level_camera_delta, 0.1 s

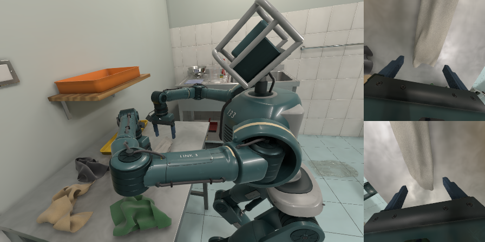R -134 441 786, 0 100 -1, -92 0 40, 90. L -224 442 579, 0 100 0, 92 0 -40, 100. Base. Camera 1330, -4 42 91, 99 10 0

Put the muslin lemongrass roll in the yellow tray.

R500529506500499501500 L500529497501499500500 B500500500
